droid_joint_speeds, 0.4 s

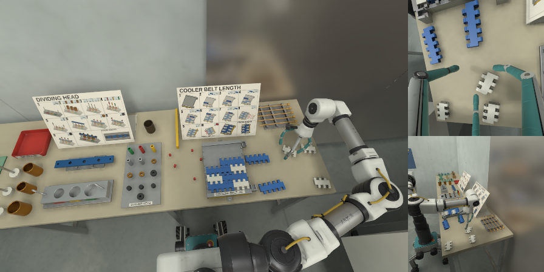R joints 80 75 -80 77 -84 98 -141, 461 -491 66, -18 15 -97, 77 -59 -23, 96, tips 0 -54 199, 47 27 200, -47 27 199. Torso joints 367. Base. Head -6 60. Camera 67 -18 995, 49 -4 -87, -10 -99 -1

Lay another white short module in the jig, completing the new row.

[-0.03, -0.02, 0.00, -0.09, 0.00, -0.02, -0.06, 0.45, 0.000, 0.000, 0.000, 0.000, 0.000, 0.000, 0.000, 0.000, 0.000, 0.000, 0.000, 0.000, 0.000, 0.00, 0.00]
